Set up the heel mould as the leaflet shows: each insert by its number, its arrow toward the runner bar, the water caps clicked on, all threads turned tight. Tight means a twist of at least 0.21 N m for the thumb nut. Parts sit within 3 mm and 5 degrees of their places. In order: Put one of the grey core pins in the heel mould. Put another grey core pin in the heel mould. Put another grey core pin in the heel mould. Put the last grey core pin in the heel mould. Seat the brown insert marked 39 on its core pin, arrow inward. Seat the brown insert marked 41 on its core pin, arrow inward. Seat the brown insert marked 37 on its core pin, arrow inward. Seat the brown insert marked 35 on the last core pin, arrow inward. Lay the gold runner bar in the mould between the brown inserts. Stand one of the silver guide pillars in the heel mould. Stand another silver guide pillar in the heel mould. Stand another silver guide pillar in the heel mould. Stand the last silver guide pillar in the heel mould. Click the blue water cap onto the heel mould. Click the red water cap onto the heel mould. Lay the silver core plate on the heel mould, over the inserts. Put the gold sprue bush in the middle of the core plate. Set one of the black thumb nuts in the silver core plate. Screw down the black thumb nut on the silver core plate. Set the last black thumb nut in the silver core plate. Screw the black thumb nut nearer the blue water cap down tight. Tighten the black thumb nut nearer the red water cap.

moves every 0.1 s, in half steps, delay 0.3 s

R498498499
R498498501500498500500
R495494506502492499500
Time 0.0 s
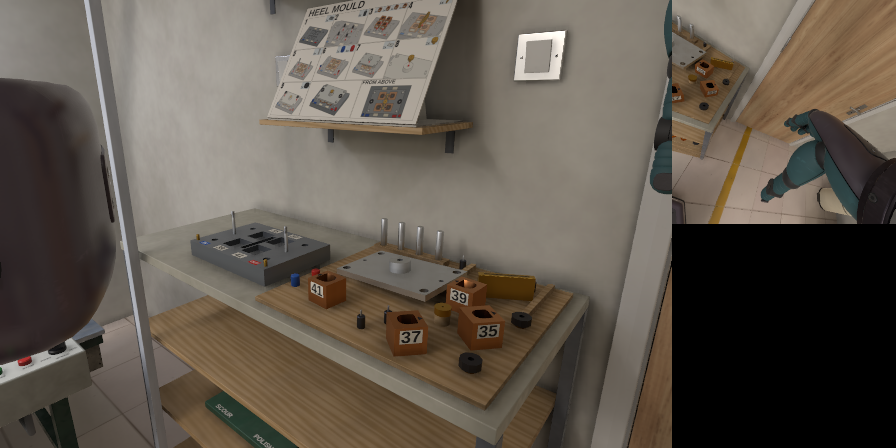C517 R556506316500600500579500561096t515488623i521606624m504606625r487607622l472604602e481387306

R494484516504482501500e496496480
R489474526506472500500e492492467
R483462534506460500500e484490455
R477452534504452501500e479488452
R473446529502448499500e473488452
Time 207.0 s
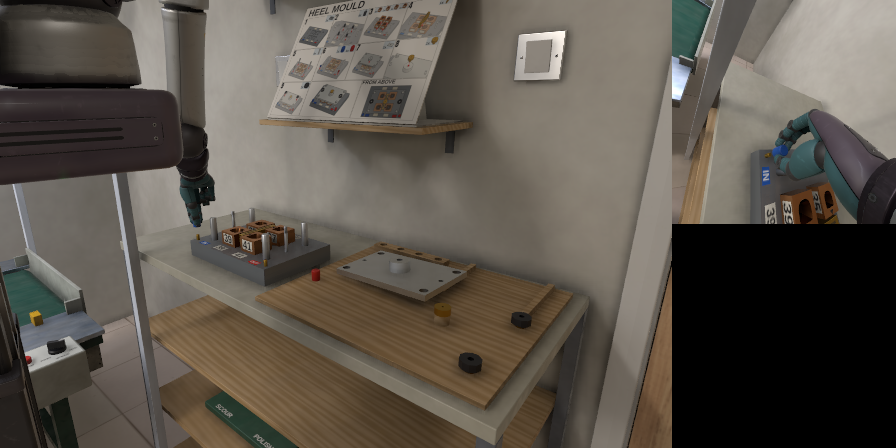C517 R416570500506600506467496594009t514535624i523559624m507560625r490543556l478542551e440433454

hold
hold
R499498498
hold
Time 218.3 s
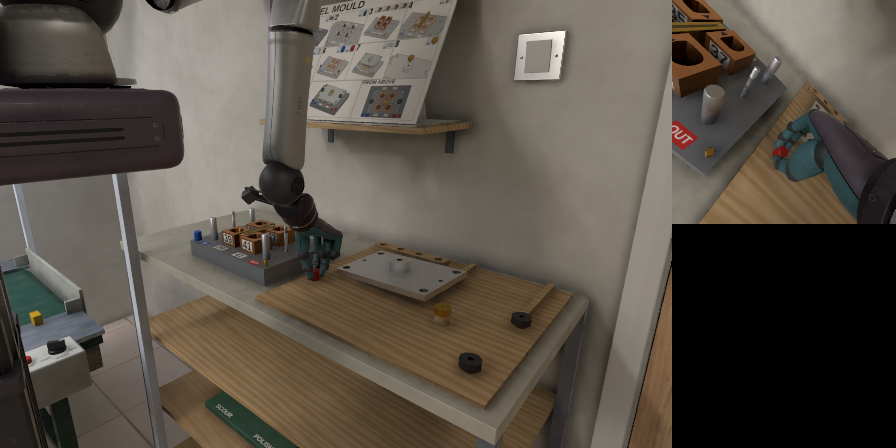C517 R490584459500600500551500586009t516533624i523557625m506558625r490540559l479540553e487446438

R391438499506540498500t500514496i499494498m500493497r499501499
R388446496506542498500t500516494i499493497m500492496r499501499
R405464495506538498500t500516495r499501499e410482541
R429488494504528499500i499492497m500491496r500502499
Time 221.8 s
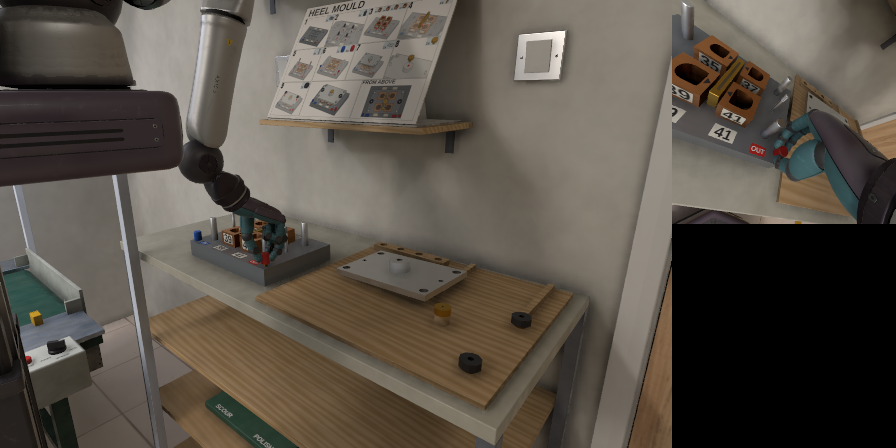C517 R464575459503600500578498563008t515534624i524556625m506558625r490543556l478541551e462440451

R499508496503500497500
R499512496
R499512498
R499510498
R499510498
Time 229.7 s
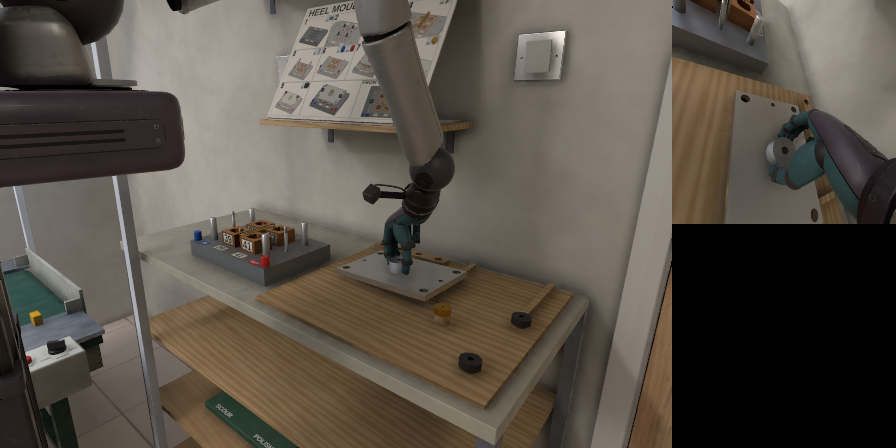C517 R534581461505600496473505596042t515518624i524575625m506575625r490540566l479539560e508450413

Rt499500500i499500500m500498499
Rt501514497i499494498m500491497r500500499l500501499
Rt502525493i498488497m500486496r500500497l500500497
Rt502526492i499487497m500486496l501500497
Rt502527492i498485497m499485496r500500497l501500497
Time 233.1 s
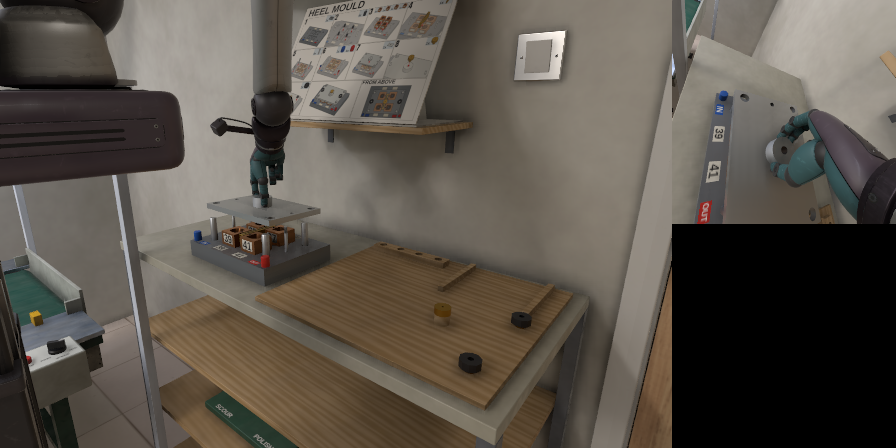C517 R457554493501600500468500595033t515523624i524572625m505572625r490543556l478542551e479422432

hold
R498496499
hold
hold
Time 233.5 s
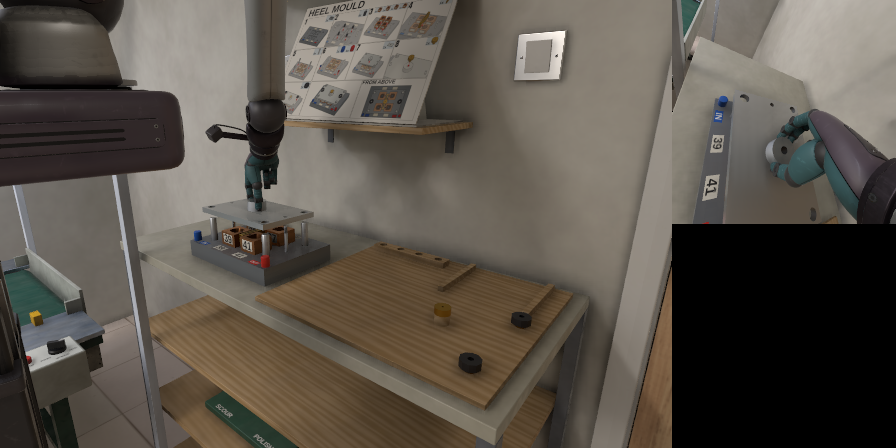C517 R455557496500600500467500594033t515523624i524572625m505572625r490543556l478542551e476425436

hold
R499494496
R500496494501502498500
R500496494503502495500
R498496494
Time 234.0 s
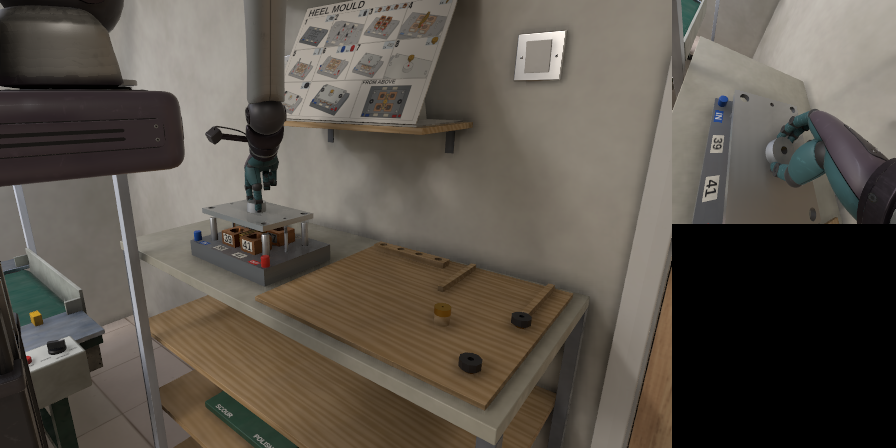C517 R454558496500600501467499594033t515523624i524572625m505572625r490543556l478542551e476425436

R499496496
R499498496501500498500t502536486i497480494m501483494
R499498496
R499498496
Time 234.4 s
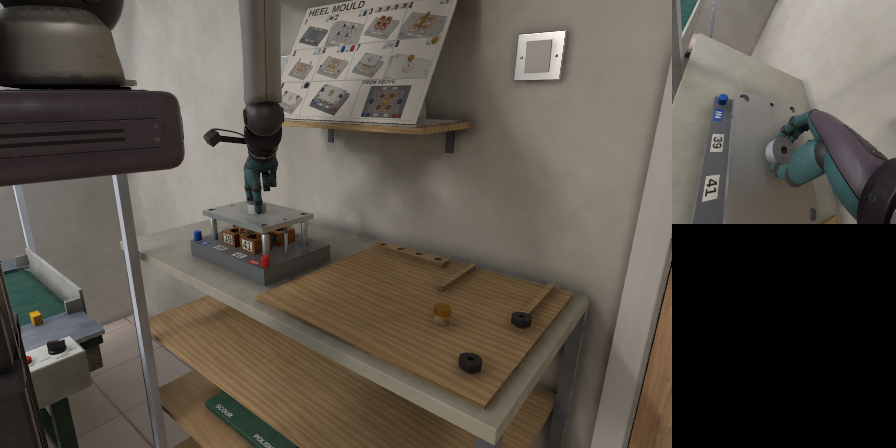C517 R454559496502600502468499595033t515523624i524572625m505571625r490543556l478542551e473425438

R499498496
R499500496
R501502496
R501506496
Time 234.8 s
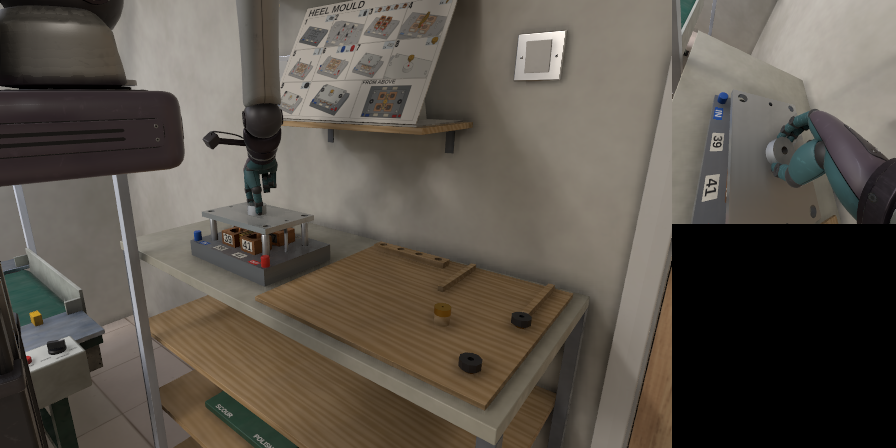C517 R454559496503600502468499595034t514523624i524571625m506572626r490543556l478542551e471425439

R501508496
R499510496
Rt505536486m499482493
hold
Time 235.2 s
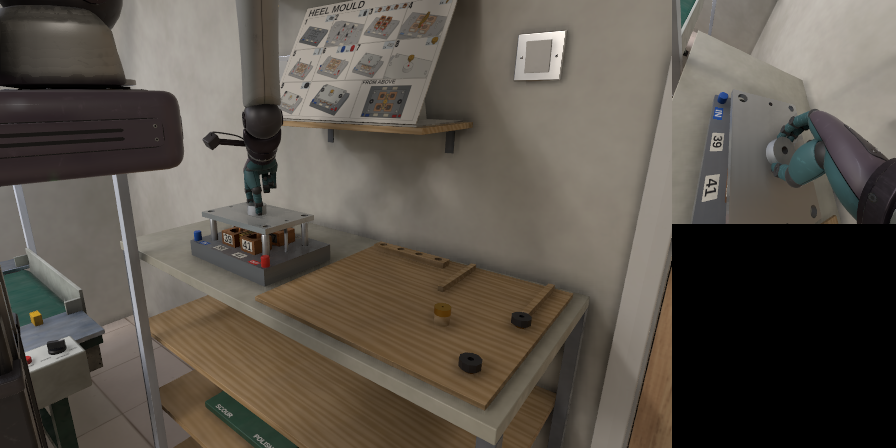C517 R454560496503600502468499595033t514523624i524571625m506572626r490543556l478542551e471425439

R501510496
hold
hold
R501492496
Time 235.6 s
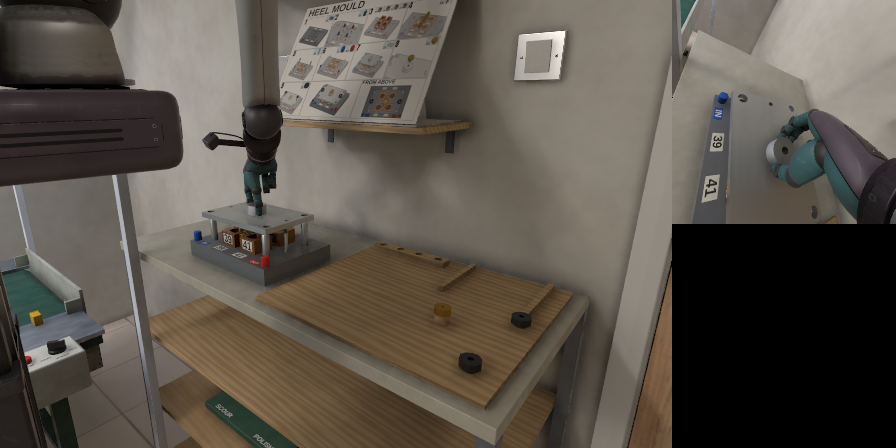C517 R454560496503600503468499595033t514523624i524571625m506571625r490543556l478542551e471426440

R501476496500502500500
R501474496502506499500
R499474496503508497500
R497480497503508497500
R495490497
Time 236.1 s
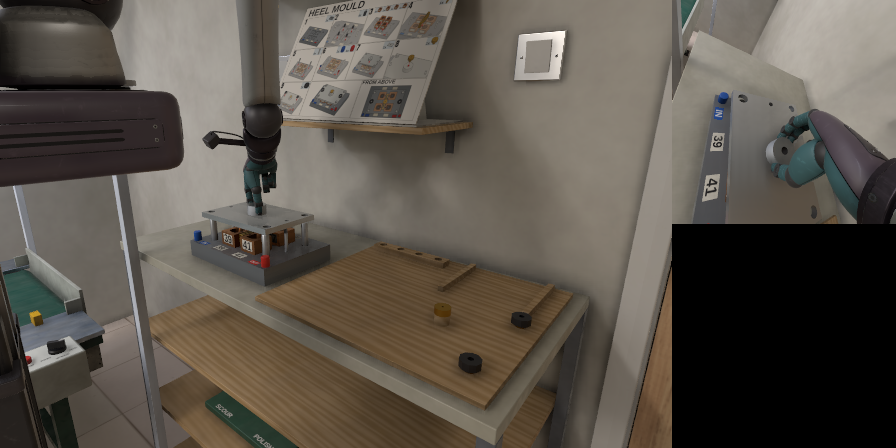C517 R454559496503600502468499595033t514523624i524571625m505571625r490543556l478542551e471425439

R499494498
R501496498
R501494498
hold
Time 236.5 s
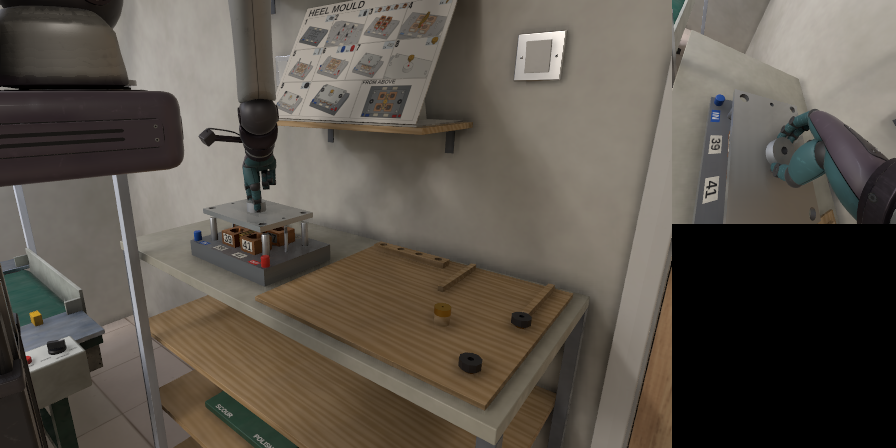C517 R454558495504600503472498596034t515523624i524571625m505571625r490543556l478542551e467423440

hold
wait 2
R499494498500498500500
hold
R499494498498496501500
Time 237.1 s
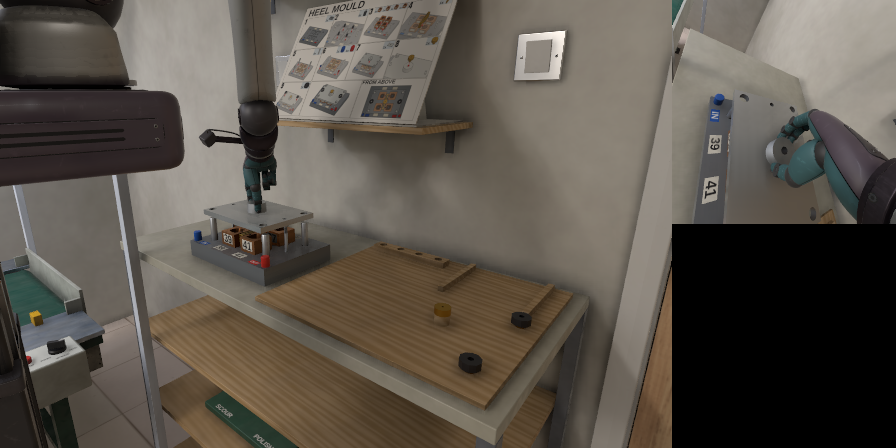C517 R454558496504600503472498596034t515523624i524571625m505571625r490543556l478542551e467423440

hold
R499492496500496500500
R497492497m501483494
hold
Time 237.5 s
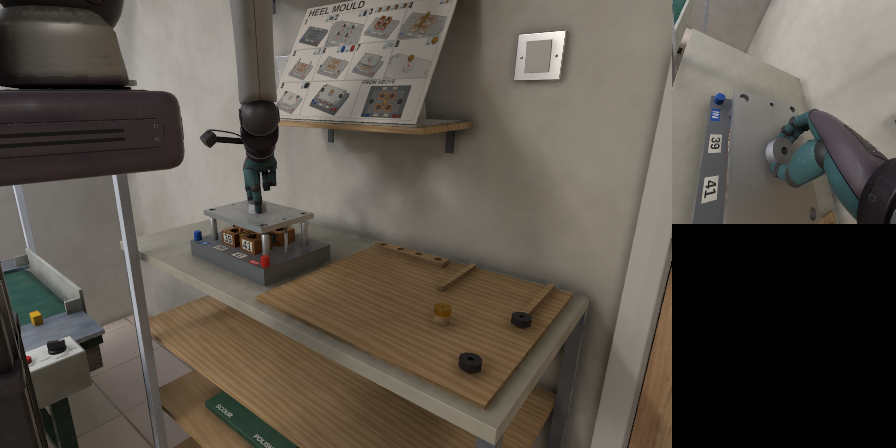C517 R455558496504600502471499596034t515523624i524571625m505571625r490543556l478542551e468423440

hold
hold
R499494498501498502500
hold
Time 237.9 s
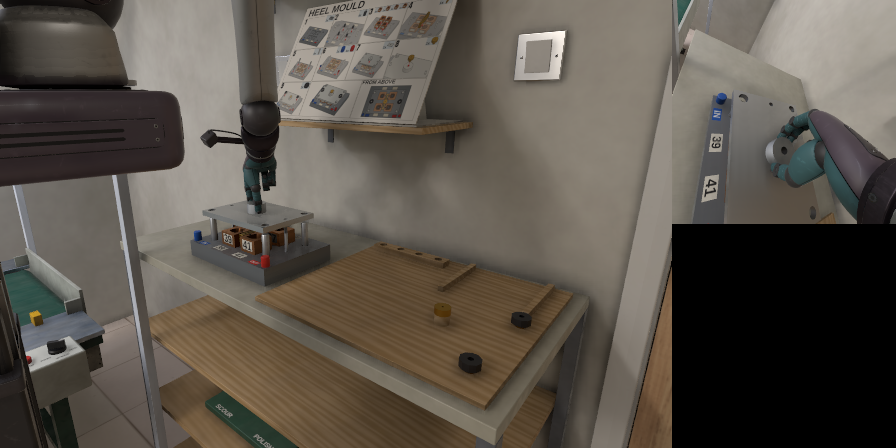C517 R454558496504600502469499595034t515523624i524571625m506572626r490543556l478542551e469424440

R499496498
R499496498501500502500
R498498499
R499498498
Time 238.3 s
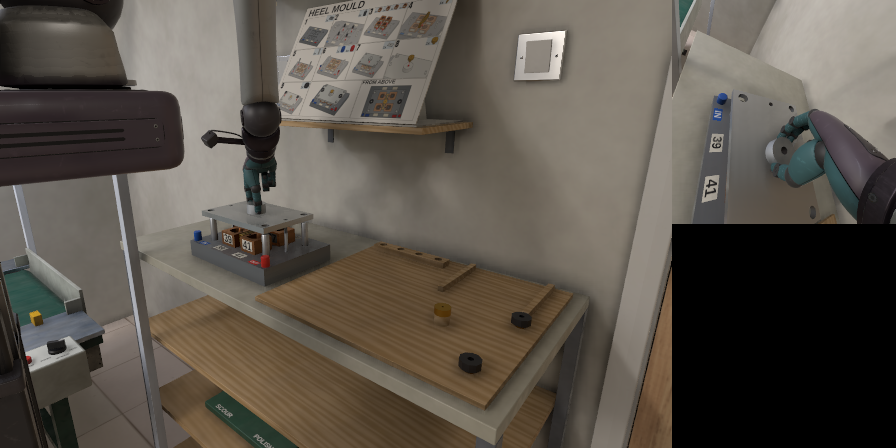C517 R454559496504600502468499595034t515523624i524571625m507572626r490543556l478542551e470424439

R499500496500500500500
R499500496
R499504496
R499506496
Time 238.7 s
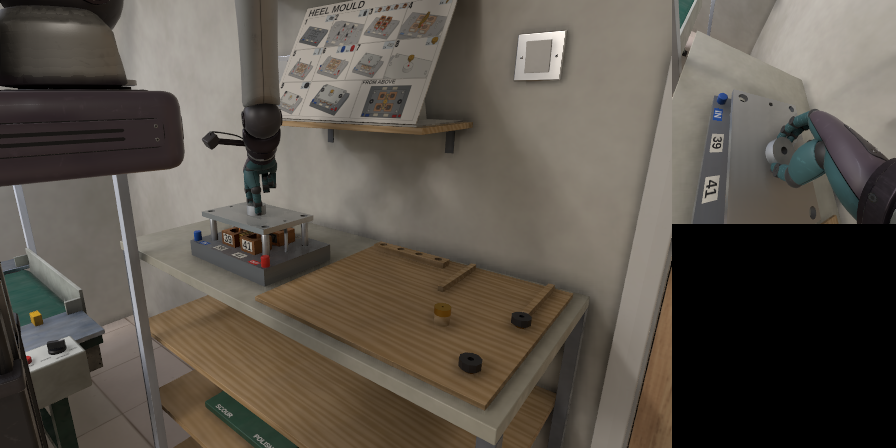C517 R454559496503600502469499595034t515523624i524571625m507572626r490543556l478542551e471425440

R499508496
R499510496
hold
R499510496
hold
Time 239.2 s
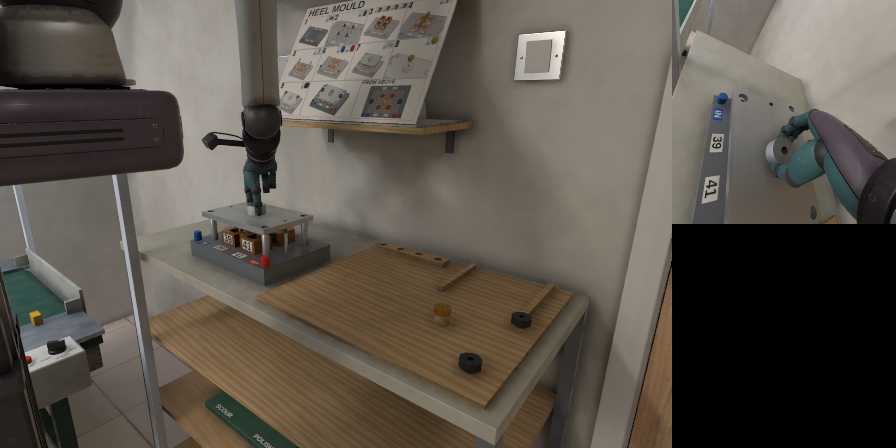C517 R454560496503600503469498595034t515523624i524571625m507571625r490543556l478542551e471426440

hold
R499494496
R499480496
R499476496500502500500t506537486m499484495
R499474496502502499500
R499478496
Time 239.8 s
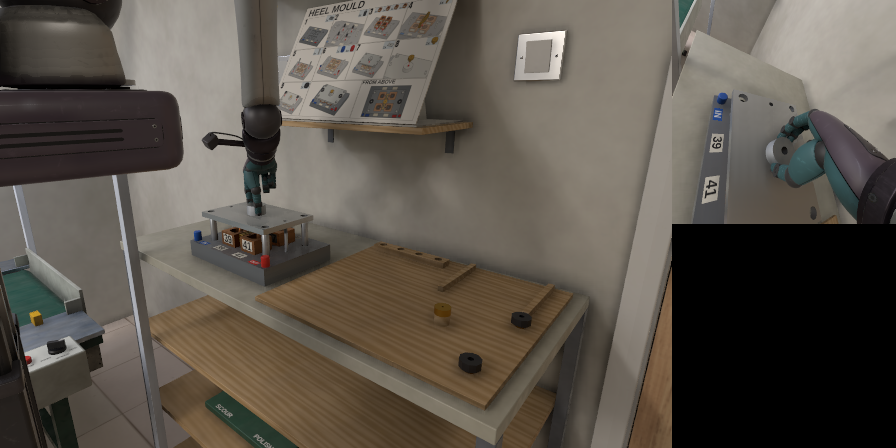C517 R454560496503600502469499595034t515522624i524571625m507571625r490543556l478542551e471426440

R499488496502502499500
hold
R499496498
Rt502537486
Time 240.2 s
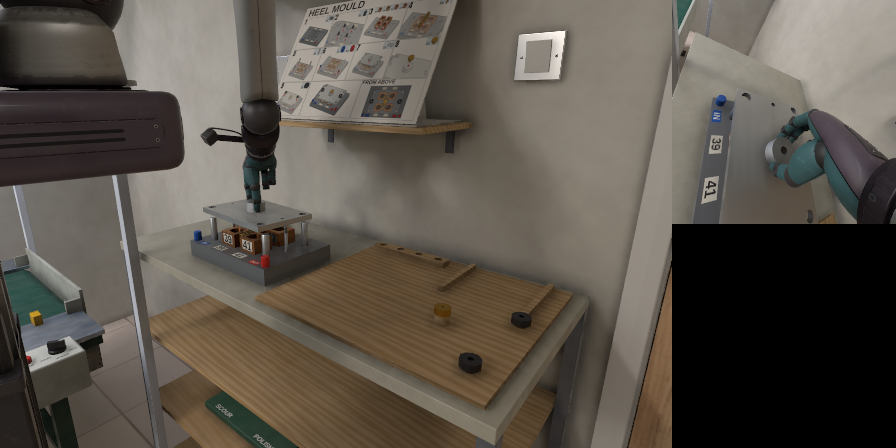C517 R454557496503600503469499595034t517523624i523572625m505571626r490543556l478542551e470423439

hold
hold
R499492496502498499500
hold
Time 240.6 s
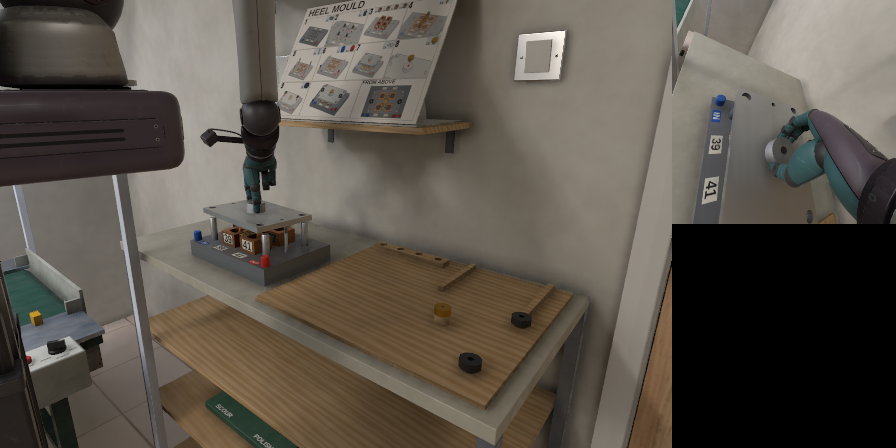C517 R454558496503600503470498595034t517523624i523572625m505571626r490543556l478542551e469424439

R501494496501496498500
R501494498501494498500
R501494498501492498500
R501494498501492498500
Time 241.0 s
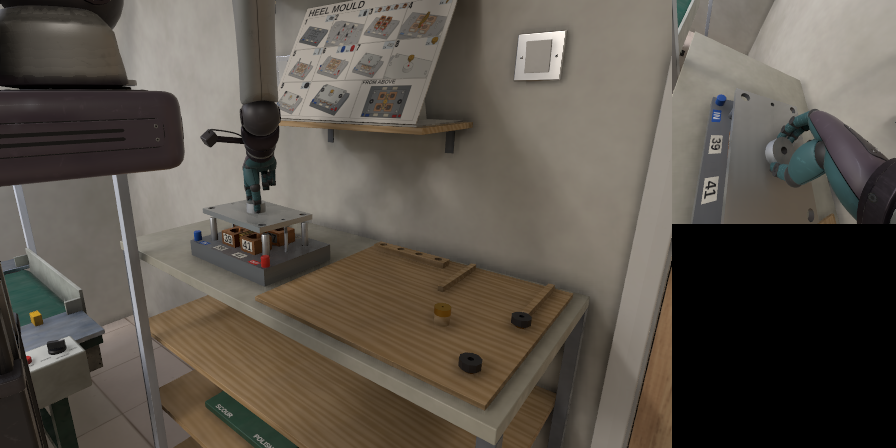C517 R454558496504600503469498595034t516523624i523571625m505571626r490543556l478542551e469424439

R501492498499494498500
R499492498499496498500
Rt502536486
hold
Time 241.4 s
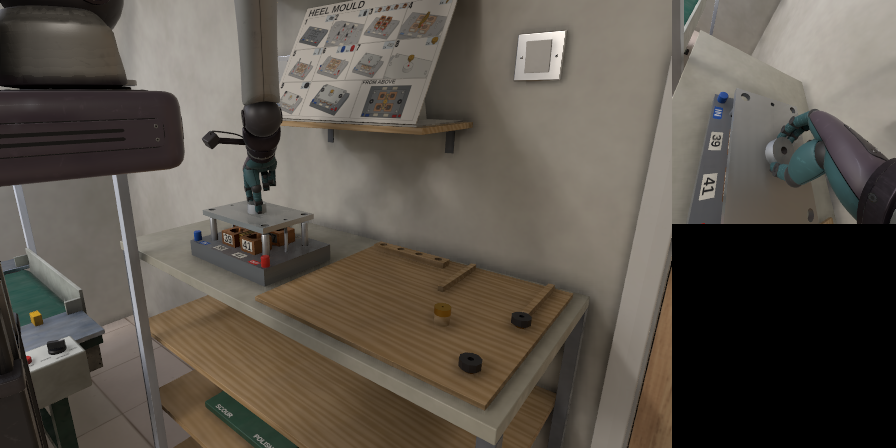C517 R455559496505600504465498594034t516523624i523571625m505571626r490543556l478542551e470424439

R499492496
hold
hold
hold
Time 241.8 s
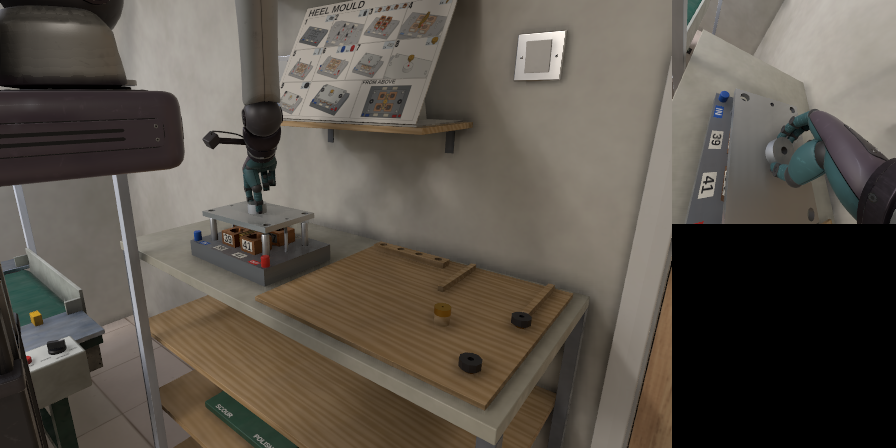C517 R455559496506600503464499593034t515523624i523571625m505571626r490543556l478542551e471424439

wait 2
R499490496502502499500
R499490496502504501500
R497490497502506501500
hold
R499492496500504500500
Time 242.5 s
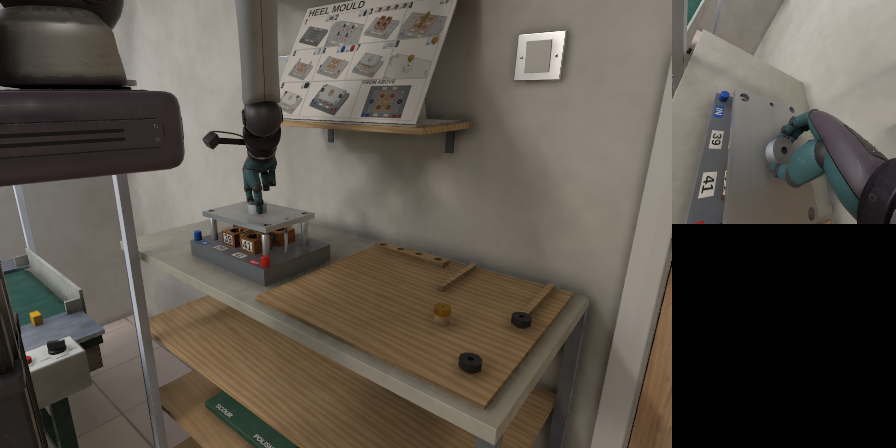C517 R455559496506600503464499593034t515523624i523571625m505571626r490543556l478542551e471424439

R498492494500504500500
hold
hold
hold
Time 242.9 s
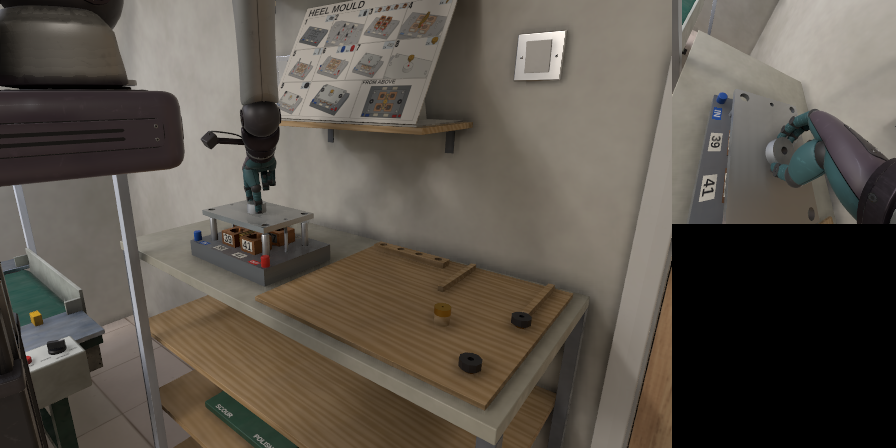C517 R454558496505600504467498594034t515523624i523571625m505571626r490543556l478542551e469424440

hold
R499494498
hold
R499496498
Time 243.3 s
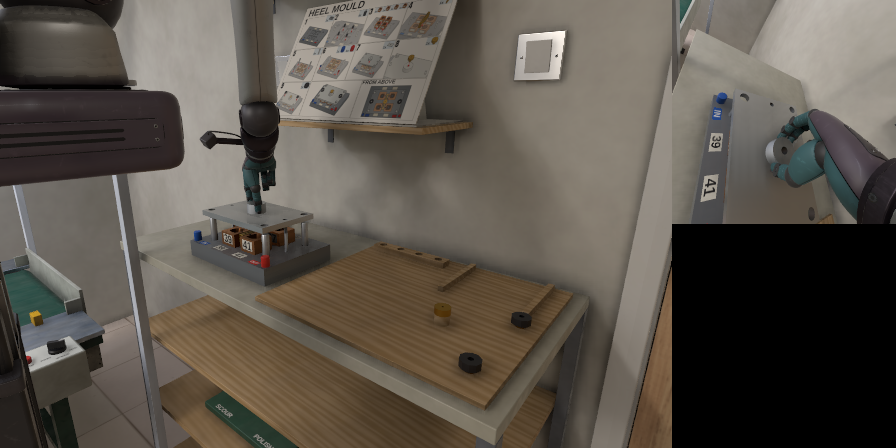C517 R454558495505600504468498595034t515523624i523571625m505571626r490543556l478542551e468424440

R499496496
R499498496
R499498496
R499500498
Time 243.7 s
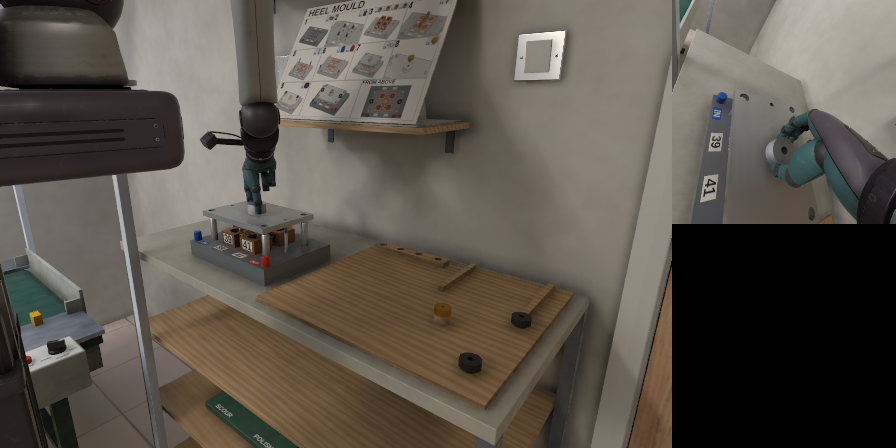C517 R454559496505600504468498595034t515523624i523571625m505571626r490543556l478542551e468424440

R499500498
R499500498
R499500496
R499500496
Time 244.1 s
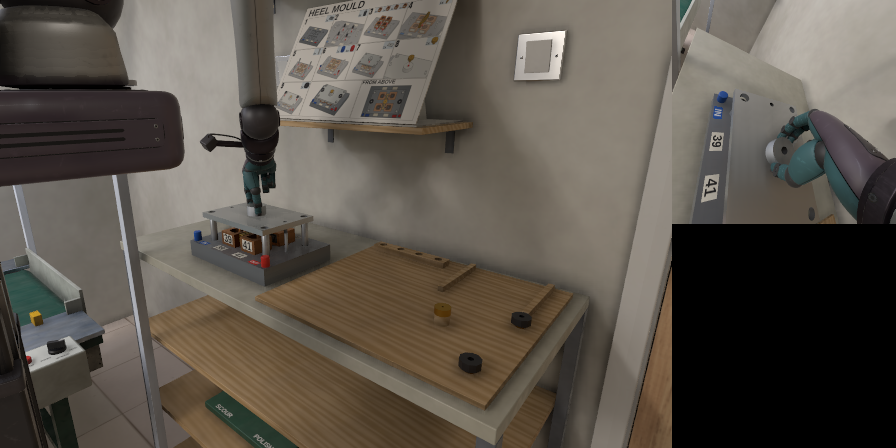C517 R454560495505600504468498595034t515523624i523571625m505571626r490543556l478542551e468425441

R499500496
hold
hold
hold
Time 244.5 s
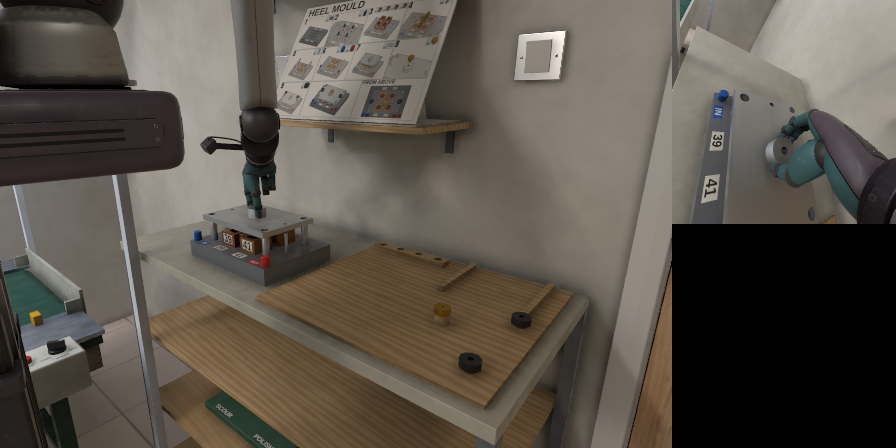C517 R454561495505600504468498595034t515523624i523571625m505571626r490543556l478542551e468426442

hold
R499498498
R499504498
R499510496
R499510496
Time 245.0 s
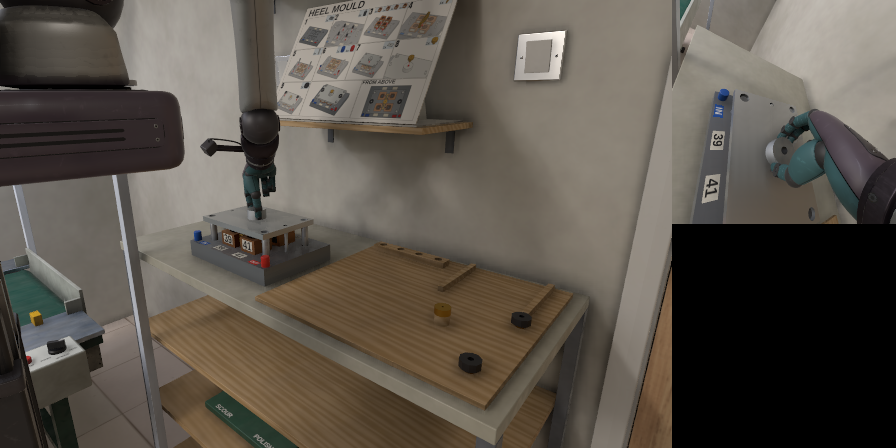C517 R454562495505600504468498595034t515523624i523571625m505571626r490543556l478542551e468427442

R499510496
R499510496
hold
hold
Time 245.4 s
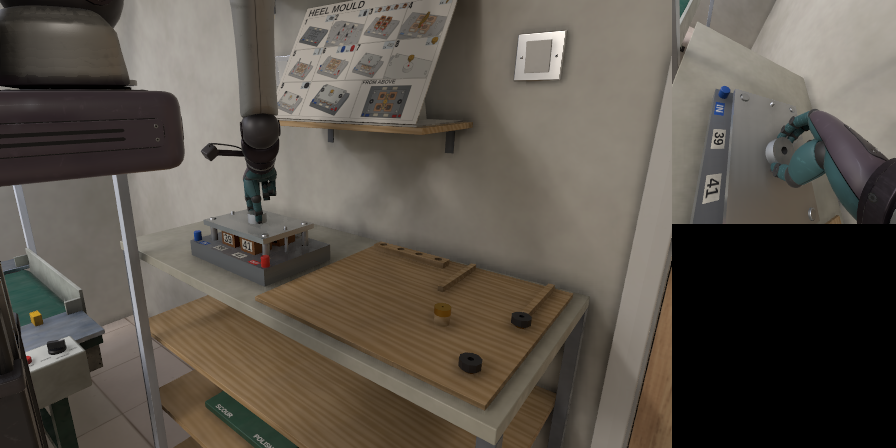C517 R454565495505600504468498595034t515523624i523571625m505571626r490543556l478542551e468429443

R499494498
Rt502536486m501483493
hold
hold
R499500496t500519495i499490497m500491497
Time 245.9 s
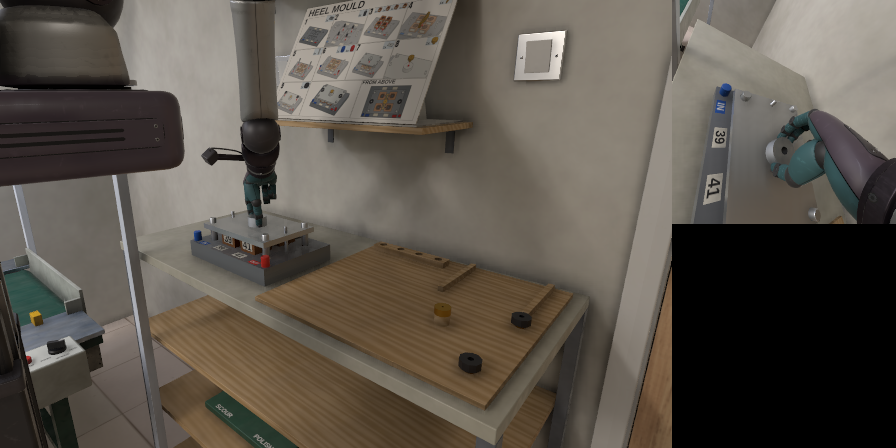C517 R454566495505600504468498595034t515523624i523571625m506571626r490543556l478542551e468430444

Rt499500500i499500500m499500500
Rt500498500i500502500m499502500
R499500496t500496500i500504500m500504500
Rt500490500i500510500m500510500r500499502l500499501
Rt501490500i500510500m501510499r500496503l501497503
Rt501494500i500504500m501505499r500499505l500499504
Rt501500500m501500499r500499504l500499503
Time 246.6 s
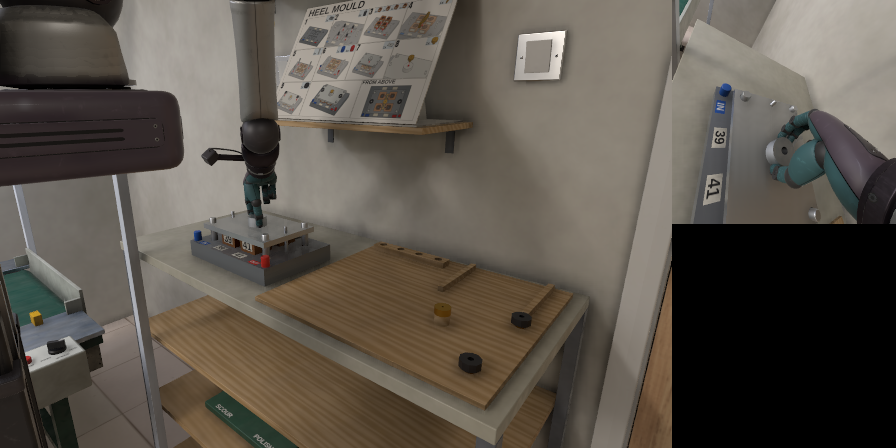C517 R454567495505600504468498595041t515519624i524575625m505575626r490543556l478542551e468431444

Rt500502500m500498500r500502505l500499506
Rr500499505
R499488498
R499472498r500499503
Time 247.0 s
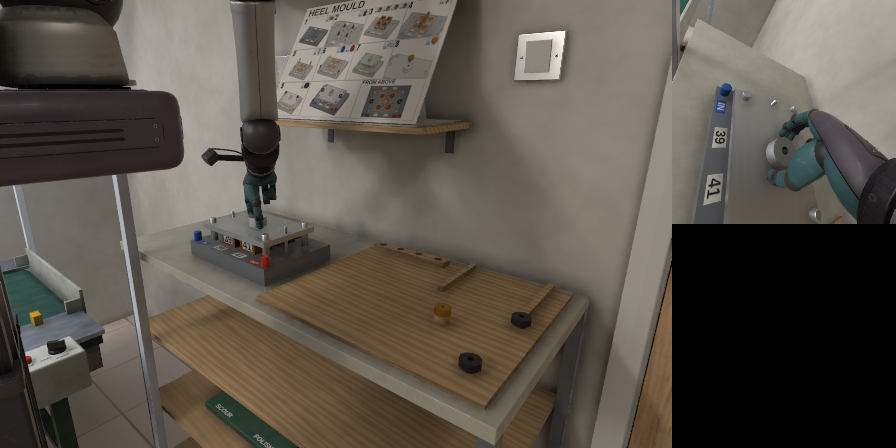C517 R454567495505600504468498595054t515512624i524581625m506582625r490541561l478540555e468431445

R499458498
R499454496
R499462496
hold
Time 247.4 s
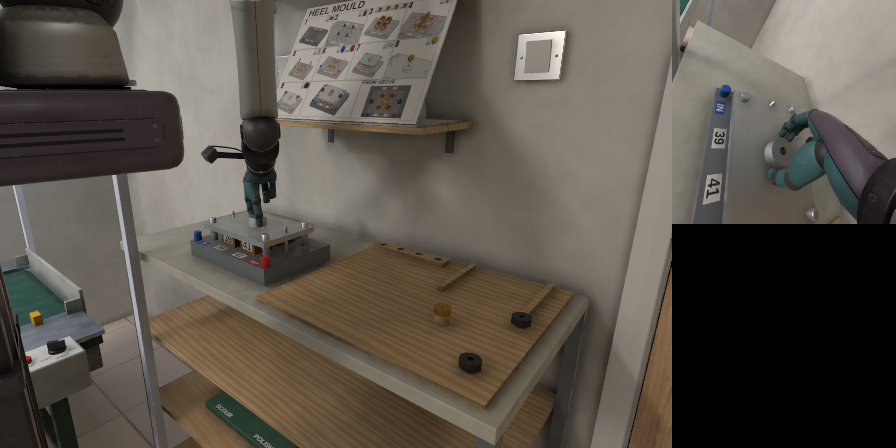C517 R454565495505600504468498595052t515513624i524580625m506581625r490540566l478539559e468430444

hold
hold
hold
R516486483501506502500t500505500i500495500m500495500
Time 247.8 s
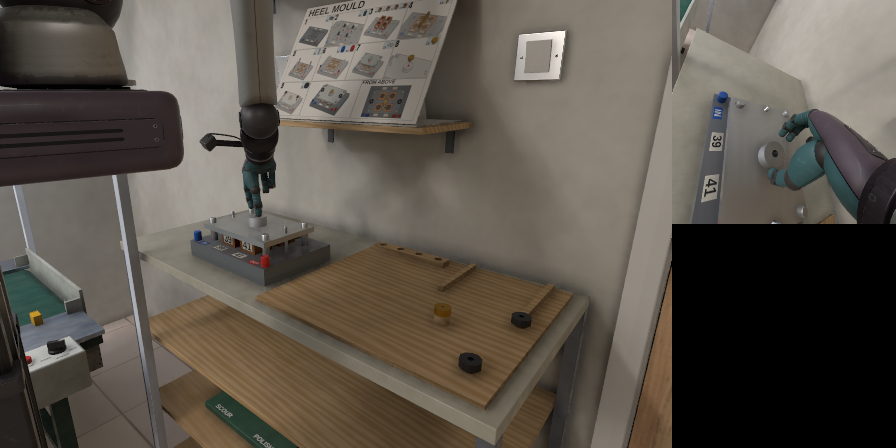C517 R454559495505600504468498595052t515513624i524580625m506581625r490540566l478539559e468425441

R537476464501512502500
R565482439501522502500i500495500m500495500
R585496420500528500500t500504500i500496500m500496500e523484472
R598510408498532501500t500504500i500498500m500498500e532494474
R603514404499534502500t501515497i499493499m500493498r500500498l501501498e541502471
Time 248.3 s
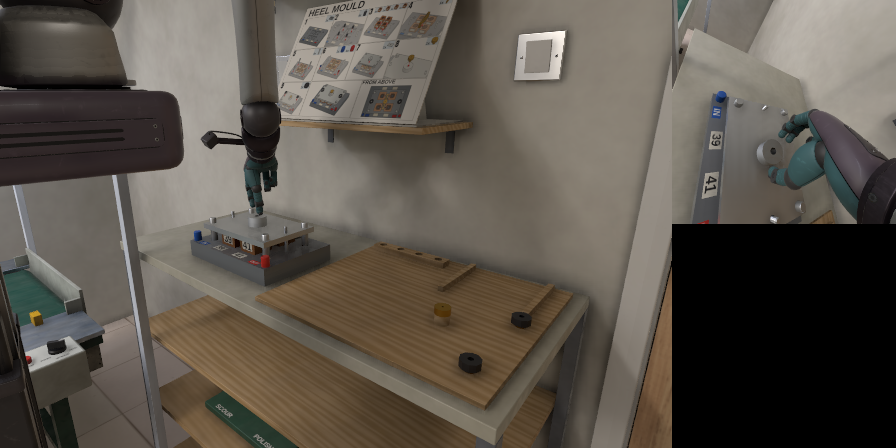C517 R456558494505600504471498596046t515516624i524577625m506577625r490540566l478539559e469423439

R604516402499534502500t500504499i500497499m500497499r500500499l501500500e550506466
R604516402499534502500t500512498i500493499m500493499r500500498l501501498
R604518402498534501500t499493502i501503501m500503502r500500501l500500501
R604516402498534501500m500503501l500500501
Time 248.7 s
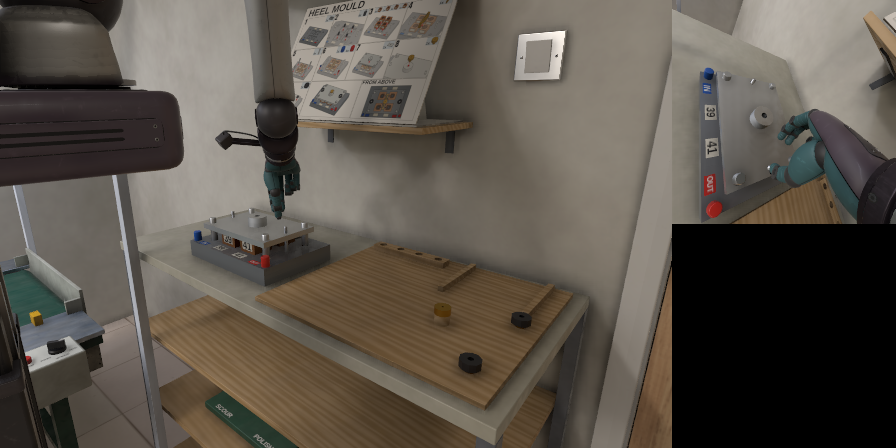C517 R471558481505600503487498599035t516522624i523573625m506573625r490540566l478539559e474421434

R604518400499536502500
R604516402501536502500
R604516402501536502500
R604516402501534502500
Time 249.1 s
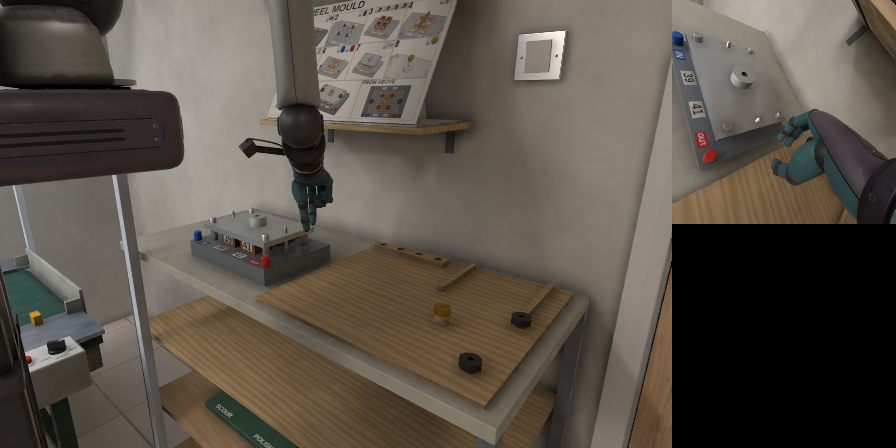C517 R488561466504600501506499600032t515524624i524571625m506571625r490540565l479539559e484422428

R604516402501534502500
R604516402499534502500
R604516402499534502500
R604518402498534501500
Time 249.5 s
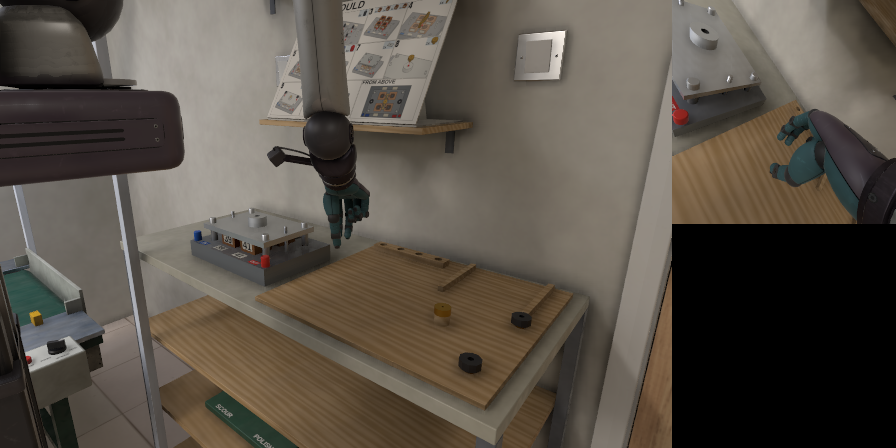C517 R505564451502600501526499597037t515521625i524573626m506572625r490540566l479539559e494425418

R604518402500534500500e540524438
R604518402500534500500e537526441
R602516403501534502500
R600518408501534502500
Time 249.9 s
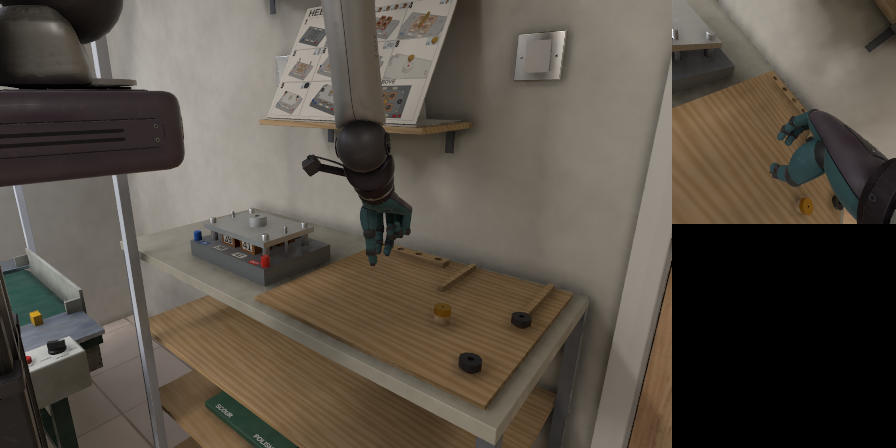C517 R523567436501600500543500590037t515521625i524573626m506572625r490540566l479539559e502428407

R574530428501526502500
R549540454500516500500
R522534477
hold
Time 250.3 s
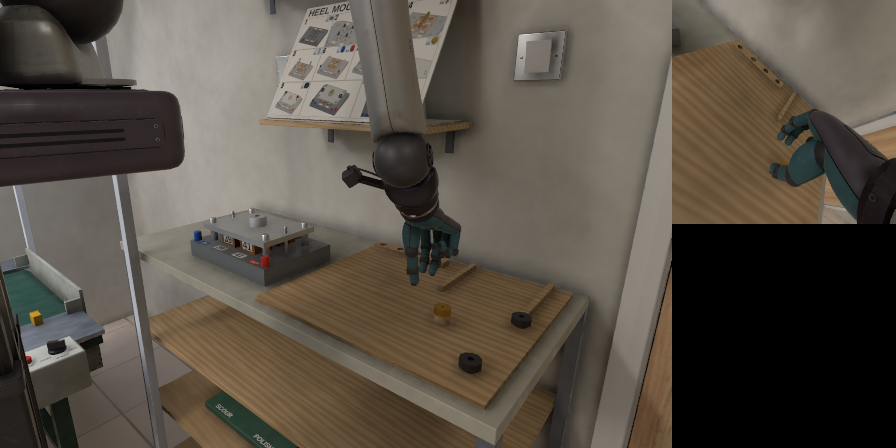C517 R540570421500600500560500580037t515521625i524573626m506572625r490540566l479539559e508432397

hold
hold
hold
hold
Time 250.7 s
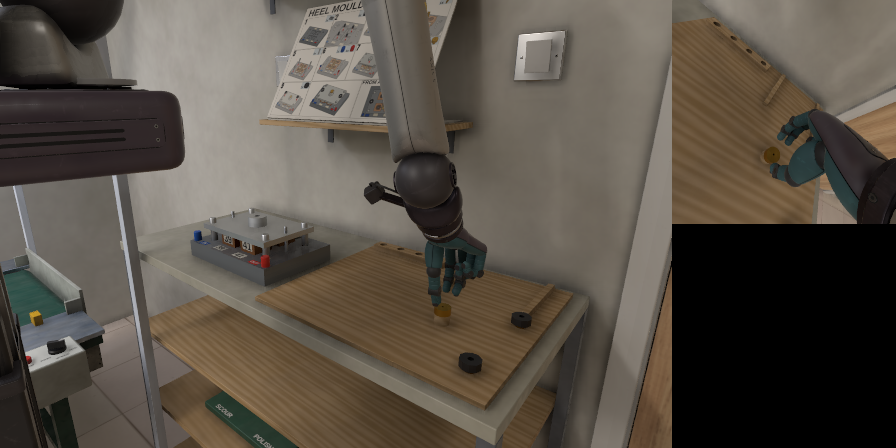C517 R546575415500600500565500576037t515521625i524573626m506572625r490540566l479539559e512438393

hold
R496500501
hold
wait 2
R496514499500502500500
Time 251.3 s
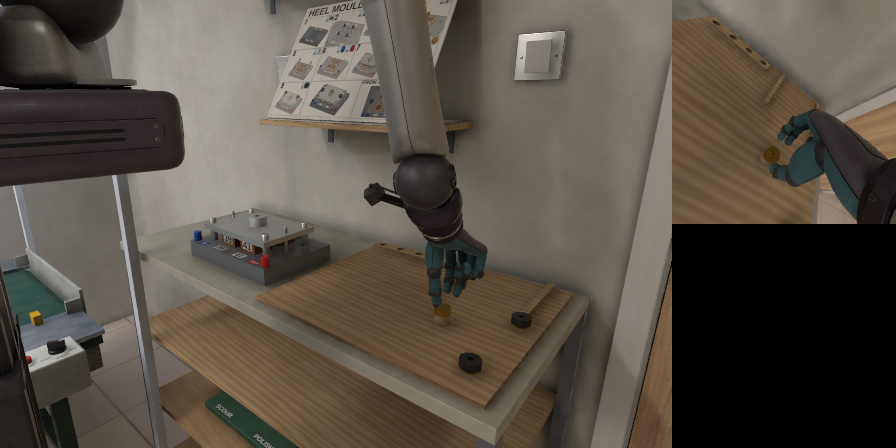C517 R546575415500600500565500576037t515521625i524573626m506572625r490540566l479539559e512438394

R496528499
R496536499
R498530499
R498520499502500499500
hold
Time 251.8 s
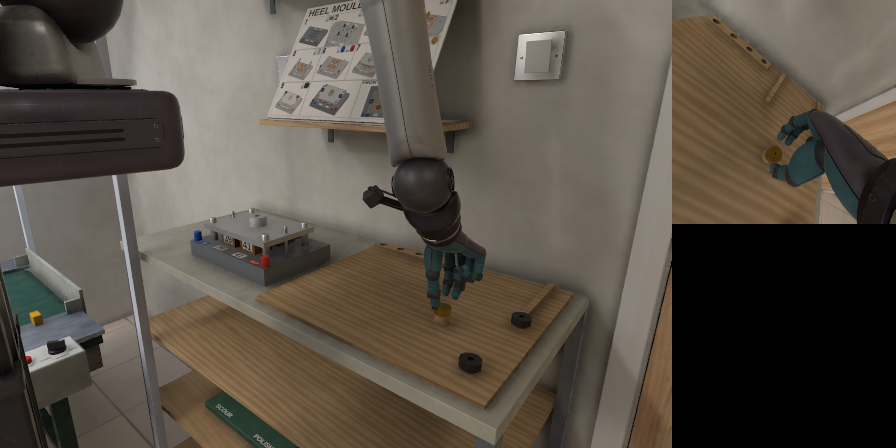C517 R546577415500600500566500575037t515521625i524573626m506572625r490540566l479539559e512440394

hold
hold
hold
Rt500508500i500494500m500495500
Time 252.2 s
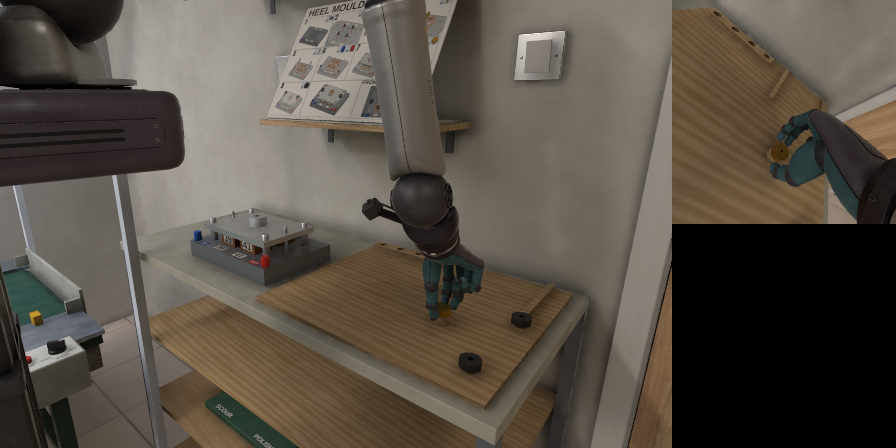C517 R546581415500600500566500575037t515521625i524573626m506572625r490540566l479539559e513444395

hold
Ri500494499
Rt500504499i500495499m500495500
Rt500503499i499498500m500499500
Rt501509498i499497500m500497499r500500498l500500499
